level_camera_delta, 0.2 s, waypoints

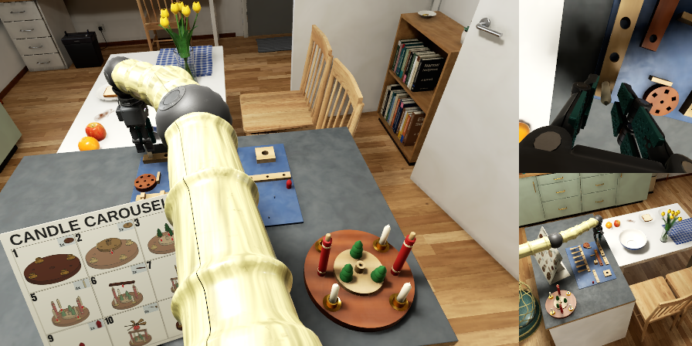R -378 617 806, 0 100 -1, 10 -1 -99, 30. Base. Camera 698, -2 69 73, 100 4 0

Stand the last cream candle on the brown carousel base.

R500511500500500500500 B500500500
